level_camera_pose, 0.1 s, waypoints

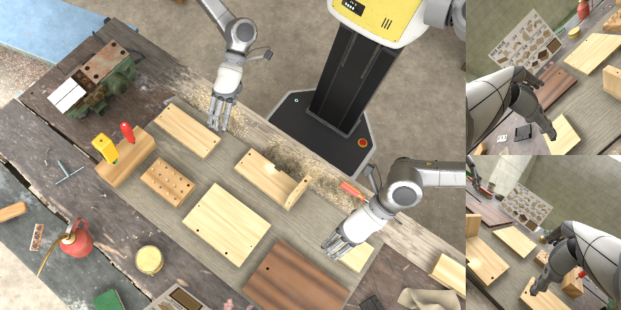R 6 1040 577, -4 94 -34, -37 -33 -87, 104, tips 9 -10 133, 24 108 136, 6 112 135, -11 113 132. L 311 1074 241, 0 100 0, 76 0 65, 104, tips 9 9 133, 25 -110 136, 7 -112 135, -11 -112 131. Base. Camera 2055, 2 92 40, 100 -2 0
R502760394496594466463467413104t500500500i500500500m500500500r500500500 L578768310500600500576500565104t500500500i500500500m500500500r500500500 B500500500

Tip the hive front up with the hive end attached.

R501760394496594467463468413104t500501500i500503499r500499500 L571769320501600500576500565098t500497502m500501500 B500501500
